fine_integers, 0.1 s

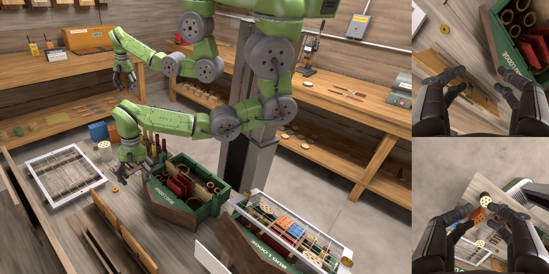R 307 -531 1062, -1 0 -100, -78 63 0, 25, tips 18 -21 146, 18 21 147, -18 21 147, -18 -20 147. L 445 34 959, 3 10 -99, -89 45 1, 57, tips 18 39 147, 18 -35 147, -18 -35 147, -18 36 147. Base. Camera 576 656 1581, -46 -68 -57, -85 52 7
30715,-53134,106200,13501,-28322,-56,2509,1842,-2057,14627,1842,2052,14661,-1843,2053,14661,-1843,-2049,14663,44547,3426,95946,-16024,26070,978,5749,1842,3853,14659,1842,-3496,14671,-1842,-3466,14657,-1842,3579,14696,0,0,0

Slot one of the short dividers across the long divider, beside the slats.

30650,-53108,106231,13503,-28328,-69,2532,1842,-2054,14632,1842,2087,14671,-1842,2087,14671,-1842,-2084,14672,49155,1658,95976,-19489,23985,552,3643,1842,2653,14660,1842,-2296,14671,-1842,-2266,14657,-1842,2379,14696,1,3,0
